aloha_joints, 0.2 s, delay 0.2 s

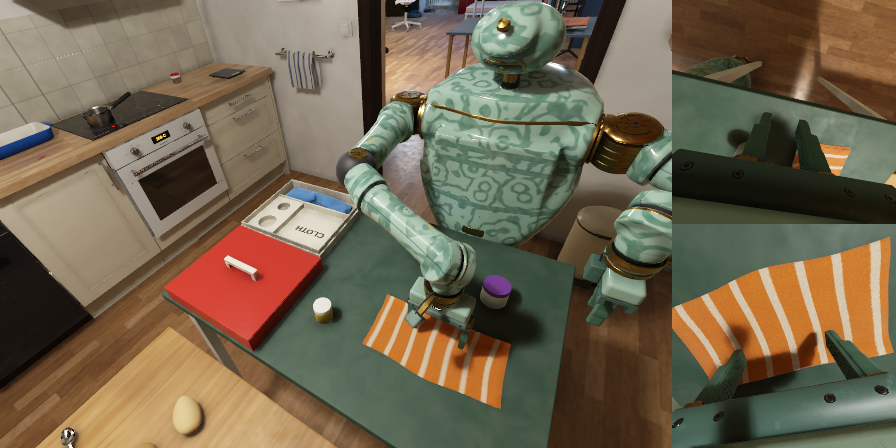R joints 100 2 -99 71 -116 97 39, 525 28 47, -1 0 -100, -2 -100 0, 95. L joints 82 61 -61 125 141 -134 22, 404 269 133, -1 -1 -100, 100 1 -1, 30. Torso joints 284. Base. Camera 932 116 681, -61 -47 -64, -54 83 -10
[1.432, 1.063, -1.068, 2.185, 2.454, -2.334, 0.392, 0.28, 1.738, 0.043, -1.734, 1.234, -2.024, 1.699, 0.688, 0.87, 0.284, 0.000, 0.000, 0.000]

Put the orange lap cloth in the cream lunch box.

[1.432, 1.065, -1.068, 2.185, 2.455, -2.334, 0.391, 0.28, 1.732, 0.036, -1.734, 1.219, -2.024, 1.687, 0.665, 0.90, 0.284, 0.000, 0.000, 0.000]
